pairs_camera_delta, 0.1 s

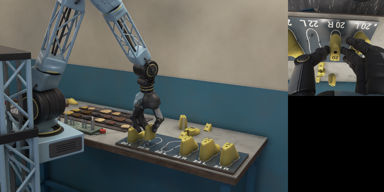R 23 140 1583, 6 93 37, -85 -14 50, 23, tips 0 -26 176, 30 34 178, 0 20 179, -30 33 178. Base. Camera 594, 3 -97 -23

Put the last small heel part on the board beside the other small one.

position x=+0 y=+7 z=+2 rotation rx=+0.2 ry=-0.1 rz=+0.5 grip=-15 thumb thumb_x=+0 thumb_y=+10 thumb_z=-3 index index_x=+0 index_y=+0 index_z=+0 middle middle_x=+0 middle_y=-14 middle_z=-5 ring ring_x=+0 ring_y=+0 ring_z=+0
